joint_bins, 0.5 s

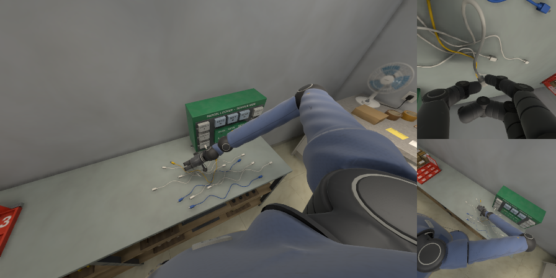R joints 77 50 -124 116 -5 -22 20, 662 -106 102, 40 55 -73, -42 82 39, 0, tips 0 -21 168, 15 4 174, -15 -25 119. Torso joints 931. Base. Head -24 47. Camera 130 -40 926, 62 -27 -73, -40 -92 0

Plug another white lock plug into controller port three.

116 167 136 141 138 109 138 0 128 128 128 128 128 128 128 128 128 129 128 128 128 128 128
